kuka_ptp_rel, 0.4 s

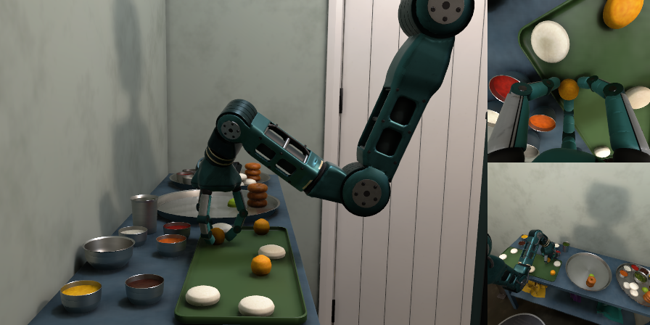R joints -3 14 112 -31 -98 -139, 473 -34 26, 0 0 -100, -64 77 0, 34, tips 0 -25 153, 22 13 153, -22 13 153. Torso joints 602. Base. Camera 343 953 323, 8 -99 -15, -100 -8 1

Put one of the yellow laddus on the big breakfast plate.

GRIP(16.2)
SET_thumb({thumb_x 0.0, thumb_y 3.5, thumb_z -2.4})
SET_index({index_x -5.9, index_y -2.7, index_z -3.2})
SET_middle({middle_x 4.8, middle_y -2.7, middle_z -3.2})
